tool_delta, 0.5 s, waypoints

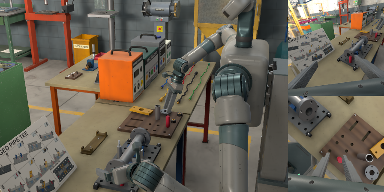R 121 856 1867, -29 95 -7, -25 -1 97, 44. L -105 725 1091, -42 41 81, 89 0 46, 128. Base. Camera 986, 0 38 92, 100 1 0

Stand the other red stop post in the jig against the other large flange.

R473525522499501506500 L500500501500500500500 B500500500
